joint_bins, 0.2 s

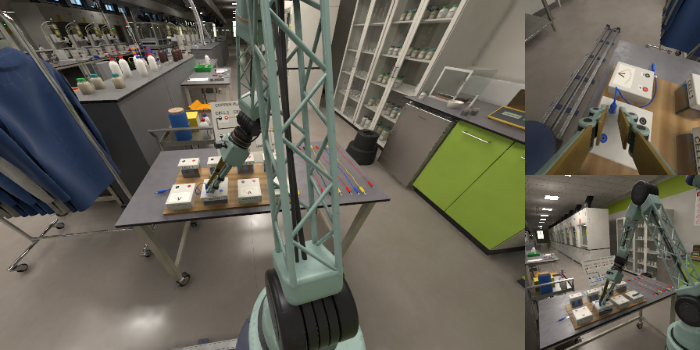R joints 40 25 132 59 43 -147, 562 -188 112, 35 47 -81, 82 -58 2, 26. Torso joints 25. Base. Camera 31 141 645, 46 -62 -63, -80 -60 0

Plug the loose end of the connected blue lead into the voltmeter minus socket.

129 127 127 126 129 130 37 128 128 128 128
